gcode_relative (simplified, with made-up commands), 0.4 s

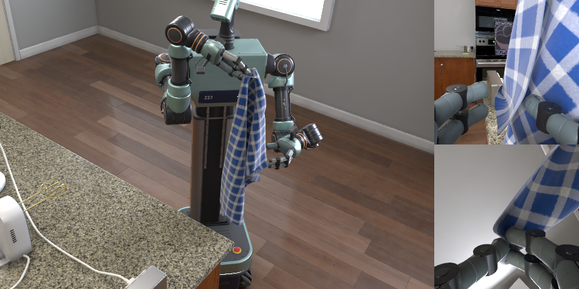R 564 -42 1496, 46 80 -38, -70 6 -71, 0, tips 0 -6 146, 12 8 147, -12 6 147. L 599 48 1197, 54 -84 0, -84 -54 0, 33, tips 0 25 145, 12 -25 146, -12 -25 146. Camera 1742 -362 2061, -81 17 -56, 17 98 6

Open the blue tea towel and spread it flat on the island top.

T1 G91 G1 X-0.4 Y0.2 Z0.1
T2 G91 G1 X0.8 Y-2.0 Z0.0 A0.0 B0.0 C0.0 S33.4
